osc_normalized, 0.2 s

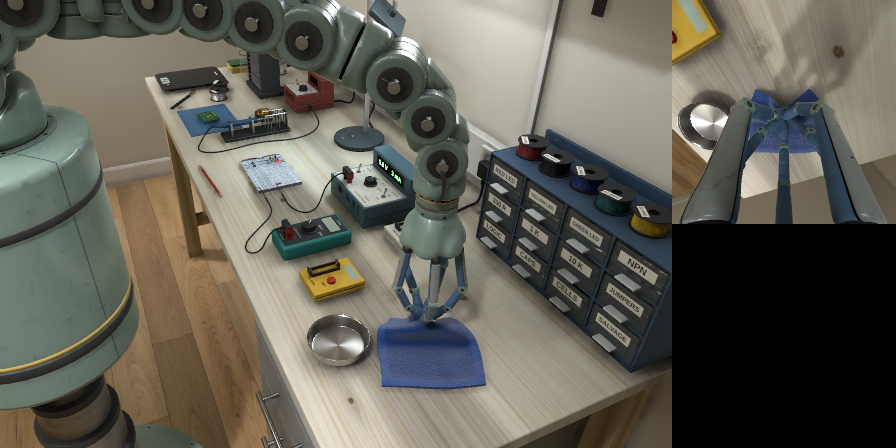R 238 -560 51, 0 0 -100, -55 -84 0, 6, tips 0 -8 191, 5 -2 190, 6 9 192, -5 7 192, -4 -1 190. Camera -424 -658 665, 77 29 -56, 35 -94 0

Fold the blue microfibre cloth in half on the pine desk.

[-0.113, -0.048, 0.058, 0.000, 0.000, 0.000, 1.00, 0.000, 0.000, 0.000, 0.000, 0.000, 0.000, 0.000, 0.000, 0.000, 0.000, 0.000, 0.000, 0.000, 0.000, 0.000]
